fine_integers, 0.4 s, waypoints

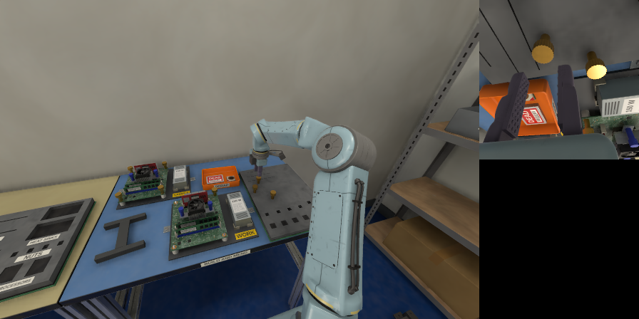R 593 -92 71, 0 0 -100, -100 1 0, 32. Camera 26 159 526, 82 -23 -53, -28 -96 0
59346,-9246,7136,22138,-22277,-28,3152

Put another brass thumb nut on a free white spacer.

59344,-9991,6464,23011,-21370,-28,3152
